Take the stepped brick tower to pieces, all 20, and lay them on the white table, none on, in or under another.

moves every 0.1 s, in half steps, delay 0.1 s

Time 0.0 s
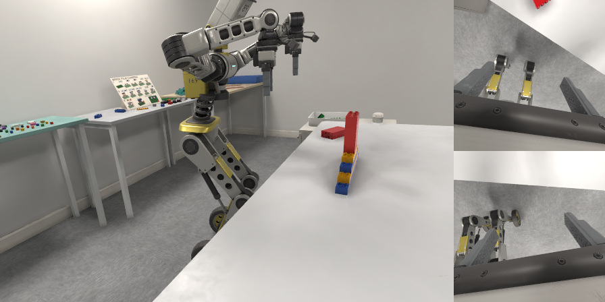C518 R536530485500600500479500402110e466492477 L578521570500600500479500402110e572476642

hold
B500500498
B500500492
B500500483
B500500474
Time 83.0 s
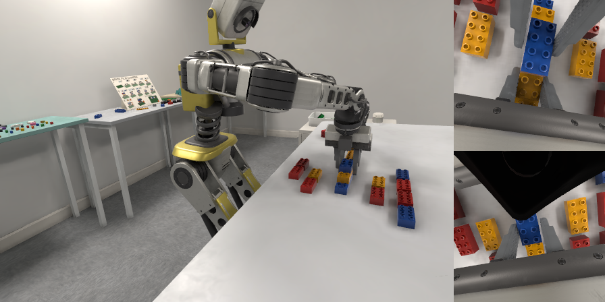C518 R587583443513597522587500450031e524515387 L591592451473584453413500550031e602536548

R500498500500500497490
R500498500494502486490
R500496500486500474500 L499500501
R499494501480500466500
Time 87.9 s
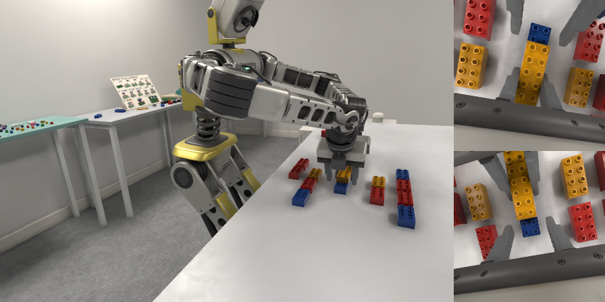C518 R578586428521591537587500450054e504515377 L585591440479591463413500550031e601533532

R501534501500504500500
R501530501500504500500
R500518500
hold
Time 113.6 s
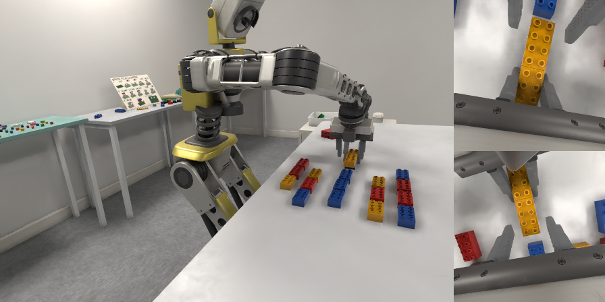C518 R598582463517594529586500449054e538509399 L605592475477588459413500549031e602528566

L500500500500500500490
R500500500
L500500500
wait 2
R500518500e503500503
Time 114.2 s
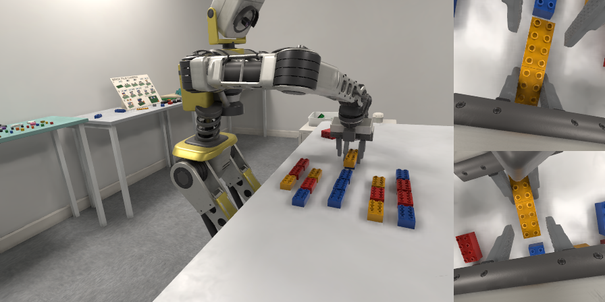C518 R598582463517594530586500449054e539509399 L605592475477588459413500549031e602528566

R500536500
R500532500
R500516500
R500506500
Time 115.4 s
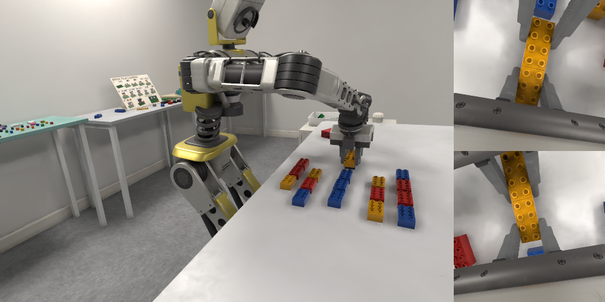C518 R598588463517594530586500449031e540512400 L605592475477588459413500549031e602529566

R499496501483500474500
R497494500480500469500
R497492500480500469500
R499480501484500473500
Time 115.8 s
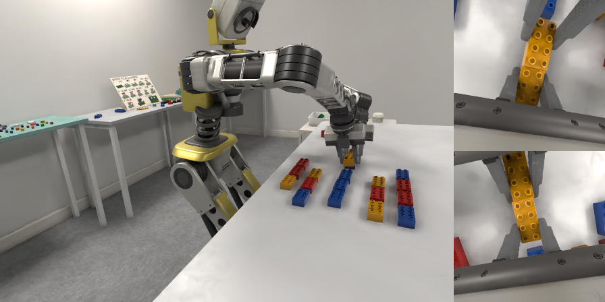C518 R598587464532592520584482450031e540508400 L605592475476588459413500550031e602529566

R500466503489500479500
R499476501494500489500
R500490500
R500500500
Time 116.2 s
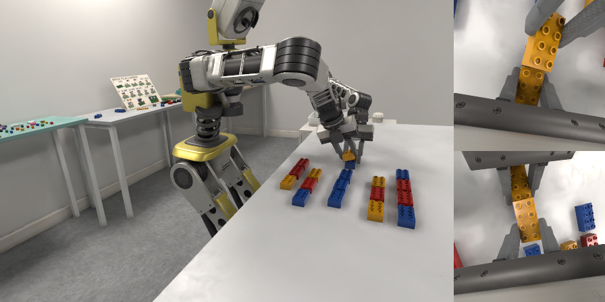C518 R597582464546588512580464452031e539505400 L605592475477588459413500550031e602529566

hold
R501502499500500503500
R515500484505498512500
R532500467513498522500
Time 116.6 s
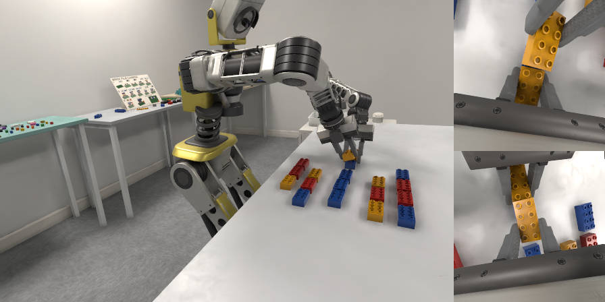C518 R598582463545589513581466452031e539504400 L605592475477588459413500549031e602529566

R548498452517498526500
R556498443517498529500
R553508435517498529500
R543524439517498526500
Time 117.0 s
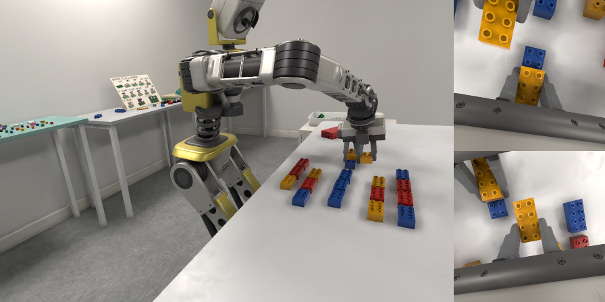C518 R608582453526594524586489450031e539506399 L605592475477588459413500549031e602529566

R525540460511498515500
R509548484
R501540496
R501526499e506508508
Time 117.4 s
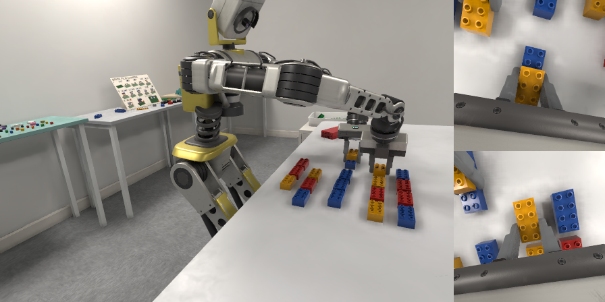C518 R613590446516594530587501451031e541516402 L605592475477588459413500549031e602529566

R501512499
R499508499499500501517 L500500500500500500523
hold
hold
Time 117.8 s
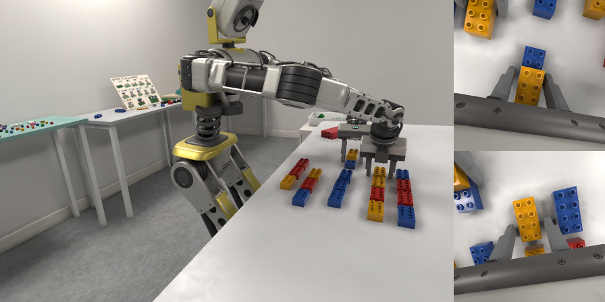C518 R613593445516594530587501451048e541517402 L605592475477588459413500549054e602528566

hold
R500492500499500499506 L502500504
R500468500 L511498518501500499500
R500442503 L520496534505500497500
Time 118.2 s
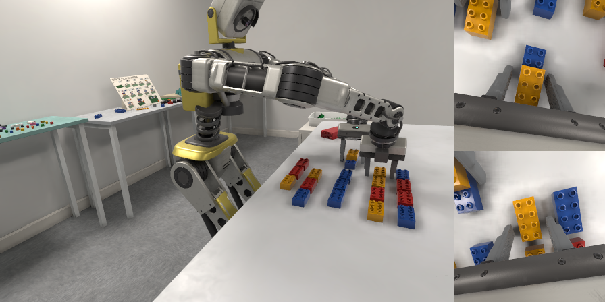C518 R613592445517594530587500451054e541517402 L605592475477588459413500549054e602528566

R493438517504500498500 L521496537507500495500
R484454536507502498500 L517498529505500497500
R475478555507502498500e495480493 L509500516e499496507
R469500571507502495500e501488501 L503500505501500499460e501494501
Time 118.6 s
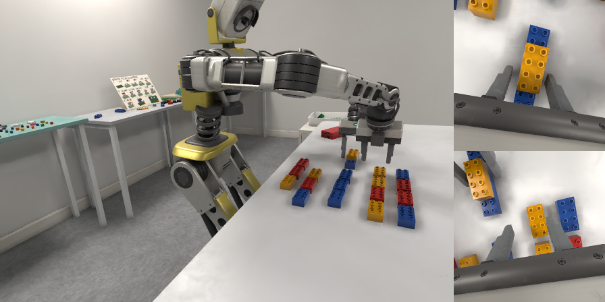C518 R611580451518593532587500450054e539511400 L609591482479590463413500549054e601526570

R466516577507502495500e506496505 L500500500500500500460
R467524570505502497500 L500500500500500500460
R475524555504502498500 L500500500500500500490
R483520541 L500500500500500500490
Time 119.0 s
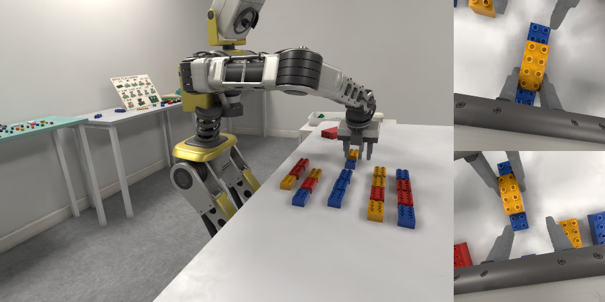C518 R604584466521591536586500449054e540510401 L609591482479591463413500549031e601526571

R489514522 L499500499500500500490
hold
hold
R500500500 L500500500
hold
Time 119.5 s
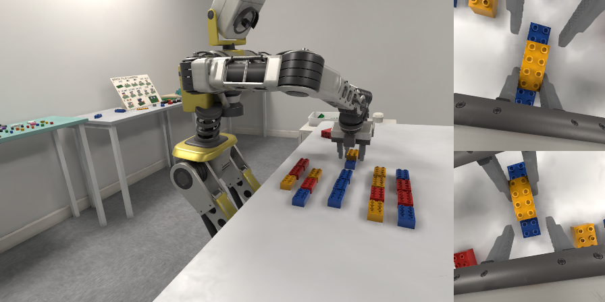C518 R602586470522591536586500449054e542511402 L609591482479591463413500549031e601526571

hold
R500518500
R500534500
R499532501
R500518500
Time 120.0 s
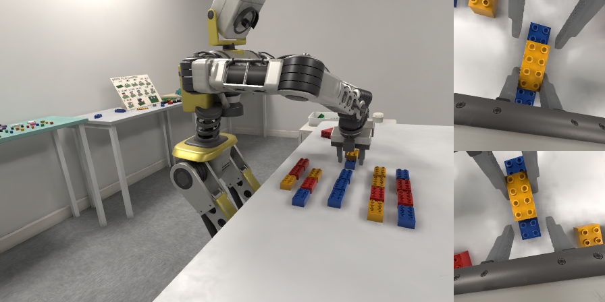C518 R602591470522591536586500449054e542513403 L609591482479591463413500549031e601526571

hold
hold
R500500500500500500460
R500500500500500500460
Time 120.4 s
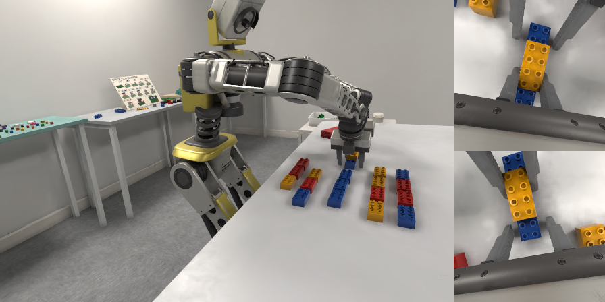C518 R602592470522591536586500449054e542514403 L609591482479591463413500549031e601526571

R500500500500500500460
R500500500500500500490
R500500500500500500490 L500500500499500499500
R500500500500500500490 L501498499492500488500
L503496500486500474500
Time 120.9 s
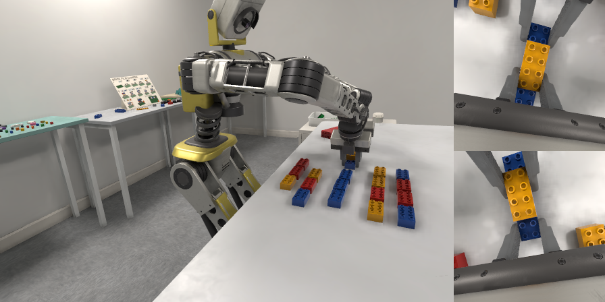C518 R602592470522591536586500449031e542515403 L609591482481591462413502549031e601526571

L503496500481500467500
L501494501481502467500
L500482500484502473500
L500472500488500481500
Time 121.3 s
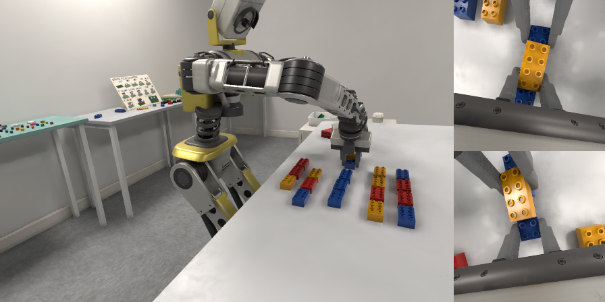C518 R602592470522591537586500449031e542515403 L609590482501587451417528548031e598526578

L500476497491500489500
L500492500
hold
L500500500
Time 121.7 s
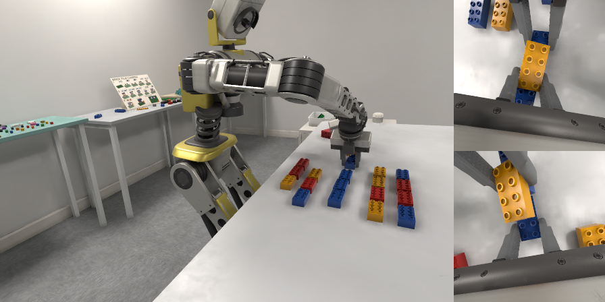C518 R602592470522591536586500449031e542515403 L609586482507584446419536546031e597525582

R498500496 L500500500503500503500
R489500482 L500504500508500512500
R480500469 L500506500513500522500
R478500462 L500508500516500527500
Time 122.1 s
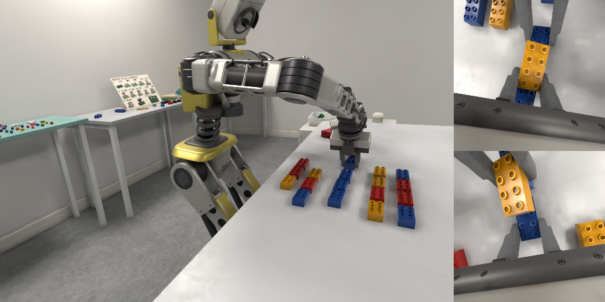C518 R600592467522591536586500449031e541514402 L609587482502586450417529547031e597525580

R480500466 L499512501519500527500
R484500475e483494483 L499516501519500527500
R491500484e491492489 L499518501516500525500
R495500493 L500514500509500516500e507504477
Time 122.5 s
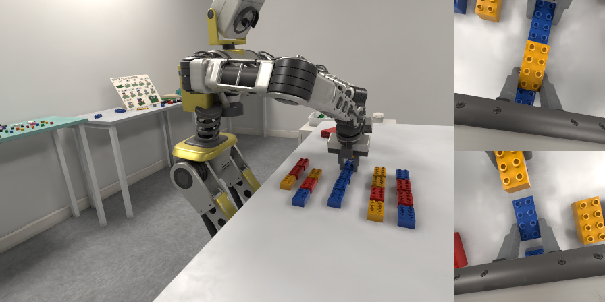C518 R596592461522591536586500449031e536514396 L609589482484591461413506549031e600525573

R499500499500500500517 L500508500502500507523e504496490
L501502499500500500500e501494496
hold
hold
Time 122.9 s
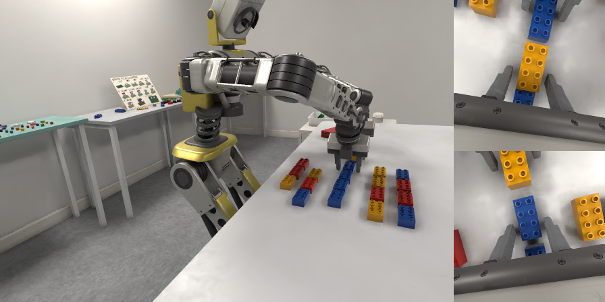C518 R596592460522591536586500449048e536512396 L609591482479591463413500549054e601526570

R501496501500500500506 L500500503
R505480507497500503500 L508502515497500503500
R508464515495500503500 L516504530495500503500
R519460533493500505500 L517504532495500503500
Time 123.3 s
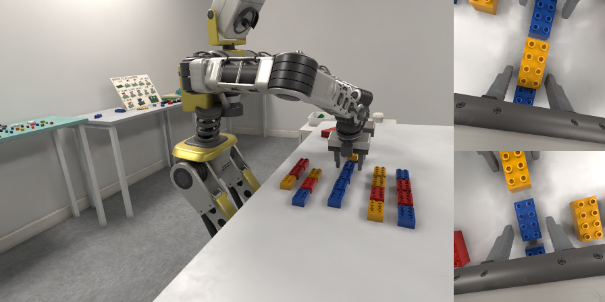C518 R597589461521591535586500448054e536511396 L610592484478590462413500550054e601526571

R528466549493500505500 L513502522495500503500
R535476557493500505500 L508502512496500502500
R532484555495500503500 L502500504497500500460
R527488542496500502500 L500498500500500500460
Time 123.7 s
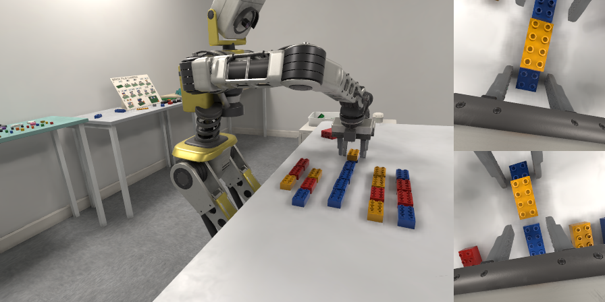C518 R603583472518594530586500449054e544508405 L613592489477588459413500550051e599527576

R519494530 L501500499500500500464
R509496516
hold
hold
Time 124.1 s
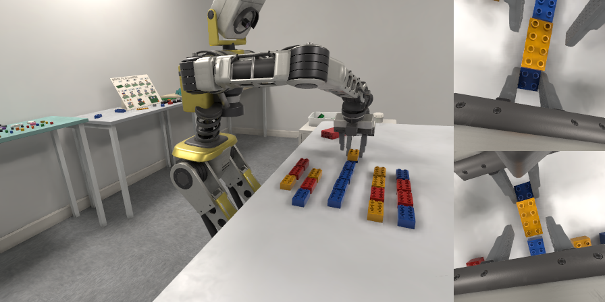C518 R606582477517594529586500449054e548508412 L613592488477588459413500550031e599527576

R500500500
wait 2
R504520498500496500500
R507536498500492500500
R504532498
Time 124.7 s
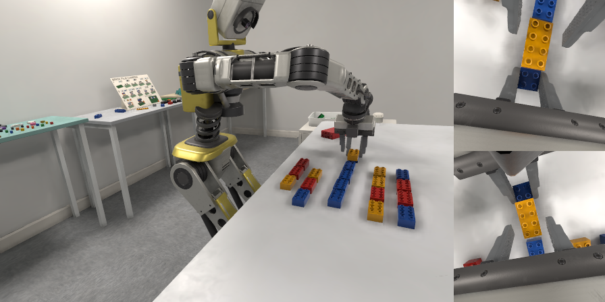C518 R606584477517594529587500450054e548509412 L613592488477588459413500550031e599527576

R501516501e502504504
R500506500
R500502500
hold
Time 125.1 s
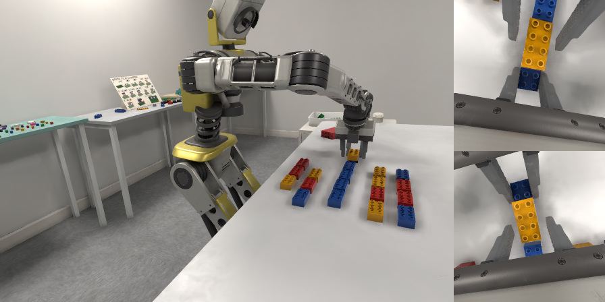C518 R607587477516594530587500452054e549511414 L613592488477588459413500550031e599527576

R500500500500500500460
R500500500500500500460
R500500500500500500461
hold
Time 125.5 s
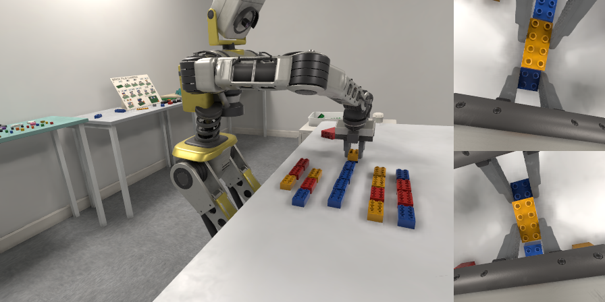C518 R607588477516594530588500452031e549511413 L613592488477588459413501549031e599527576

R500498500497500492500
R500496500489500479500
R499494501483500468500
R499494501481500467500
